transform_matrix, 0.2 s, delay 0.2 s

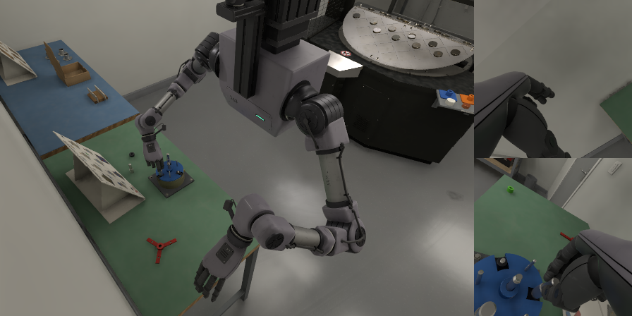R 246 -375 137, -1 2 -100, 33 94 2, 6, tips 15 34 124, 21 53 124, 5 57 125, -12 41 58, -27 38 54. L 440 269 409, 0 0 -100, -100 0 0, 96, tips 15 12 123, 26 -105 124, 5 -106 125, -16 -106 122, -40 -102 103. Base. Camera 650 517 1193, -50 -48 -72, -73 68 5
right matrix: -0.945 0.327 -0.008 0.246 0.327 0.945 0.022 -0.375 0.015 0.019 -1.000 0.137; gripper: 0.006; thumb: 0.015 0.034 0.124; index: 0.021 0.053 0.124; middle: 0.005 0.057 0.125; ring: -0.012 0.041 0.058; little: -0.027 0.038 0.054
left matrix: -0.001 -1.000 -0.001 0.440 -1.000 0.001 -0.003 0.269 0.003 0.001 -1.000 0.409; gripper: 0.096; thumb: 0.015 0.012 0.123; index: 0.026 -0.105 0.124; middle: 0.005 -0.106 0.125; ring: -0.016 -0.106 0.122; little: -0.040 -0.102 0.103
base: 0.000 0.000 0.000

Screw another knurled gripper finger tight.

right matrix: -0.417 0.909 0.015 0.249 0.909 0.417 0.018 -0.375 0.010 0.021 -1.000 0.137; gripper: 0.000; thumb: 0.016 0.041 0.122; index: 0.021 0.051 0.123; middle: 0.005 0.051 0.123; ring: -0.012 0.043 0.056; little: -0.027 0.040 0.051
left matrix: 0.000 -1.000 0.000 0.440 -1.000 0.000 -0.001 0.269 0.001 0.000 -1.000 0.410
